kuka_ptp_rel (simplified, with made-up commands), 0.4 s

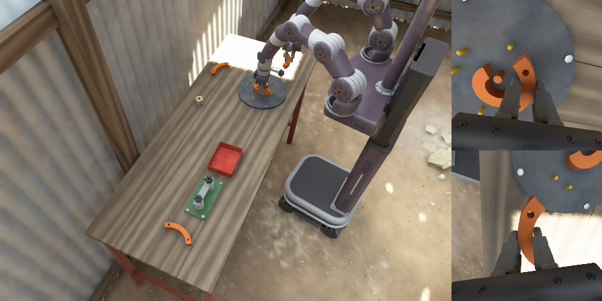R joints -8 30 35 88 0 27 69, 453 -133 954, 0 0 -100, 87 49 1, 22. L joints -15 52 25 76 0 27 28, 489 76 877, 0 0 -100, -22 98 0, 23. Torso joints 806. Base. Camera -103 1251 2161, 33 -47 -81, -82 -57 -1

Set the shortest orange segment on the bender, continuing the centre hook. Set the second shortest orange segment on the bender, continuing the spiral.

R: PTP_REL {A1 0.03, A2 0.06, A3 -0.02, A4 -0.06, A5 0.02, A6 0.04, A7 -0.05}
R: GRIP(0.0)
L: PTP_REL {A1 -0.08, A2 3.08, A3 0.17, A4 -2.11, A5 -0.03, A6 -1.12, A7 0.11}
L: GRIP(12.5)
